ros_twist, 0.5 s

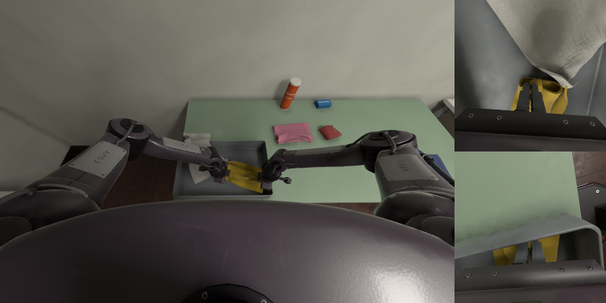R 359 -199 40, 8 -5 -100, -97 21 -9, 5. L 405 22 43, 23 -9 -97, 95 -20 24, 3. Base. Head 0 62. Camera 121 -1 851, 47 0 -88, 0 -100 0

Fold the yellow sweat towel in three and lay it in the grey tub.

right_twist: {linear: {x: 0.030, y: 0.002, z: 0.020}, angular: {x: 0.00, y: 0.00, z: 0.00}}
right_gripper: {position: 0.001}
left_twist: {linear: {x: 0.029, y: 0.001, z: 0.025}, angular: {x: 0.01, y: 0.05, z: 0.00}}
left_gripper: {position: 0.000}
cmd_vel: {linear: {x: 0.000, y: 0.000}, angular: {z: 0.000}}
head: {pan: 0.00, tilt: 0.00}
